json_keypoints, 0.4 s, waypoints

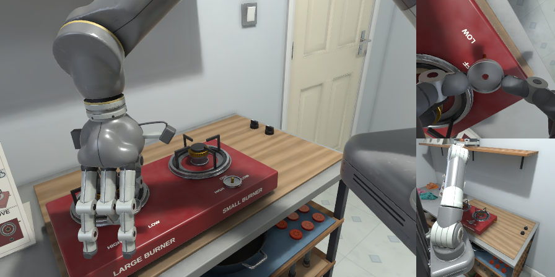R 143 573 968, -2 0 -100, -99 16 3, 35, tips 0 -31 158, 30 95 176, 0 28 160, -30 95 176. Base. Camera -275 455 1289, 90 -8 -43, -12 -99 -6
{"arm": {"points": [146.3, 572.7, 1088.1, 170.5, 568.8, 967.4, 116.1, 577.8, 968.8], "thumb": [0.0, -30.7, 158.0], "index": [30.3, 94.8, 176.4], "middle": [0.0, 27.8, 159.7], "ring": [-30.3, 94.8, 176.3]}, "base": [0.0, 0.0, 0.000]}

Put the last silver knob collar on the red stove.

{"arm": {"points": [146.2, 570.7, 1066.5, 162.7, 569.6, 945.9, 122.8, 576.2, 947.2], "thumb": [0.0, -26.5, 156.4], "index": [30.3, 95.0, 176.1], "middle": [0.0, 20.4, 157.0], "ring": [-30.3, 94.7, 176.4]}}
